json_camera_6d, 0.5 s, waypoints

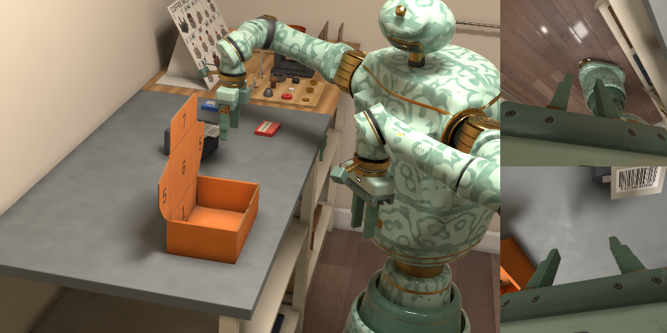R -53 -95 2069, -7 90 43, 28 -40 87, 77. L 220 117 1597, -6 91 42, -42 -40 81, 34. Base. Camera 1781, 5 -90 -42
{"right": {"position": [-0.053, -0.095, 2.069], "rotation": [-0.957, -0.180, 0.228, 0.283, -0.396, 0.874], "gripper": 0.077}, "left": {"position": [0.220, 0.117, 1.597], "rotation": [-0.905, 0.127, -0.405, -0.420, -0.405, 0.812], "gripper": 0.034}, "base": [0.000, 0.000, 0.000]}

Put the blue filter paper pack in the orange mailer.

{"right": {"position": [-0.077, -0.175, 2.244], "rotation": [-0.954, -0.216, 0.208, 0.280, -0.399, 0.873], "gripper": 0.077}, "left": {"position": [0.220, 0.117, 1.597], "rotation": [-0.905, 0.127, -0.405, -0.420, -0.403, 0.813], "gripper": 0.034}, "base": [0.000, 0.000, 0.000]}
